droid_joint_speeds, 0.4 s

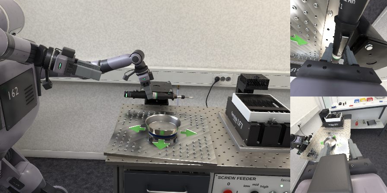R joints 138 24 -99 131 -122 78 -77, 414 -28 310, 92 22 -32, 24 -97 2, 60. L joints 69 48 -47 72 60 -92 19, 588 421 71, 32 4 -95, -10 99 1, 36. Torso joints 264. Camera 580 -783 526, -1 93 -36, 100 2 3

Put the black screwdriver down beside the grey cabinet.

[0.00, 0.00, 0.00, 0.00, 0.00, 0.00, 0.00, 0.36, -0.16, 0.03, -0.07, 0.04, -0.13, 0.28, -0.20, 0.72, 0.000]
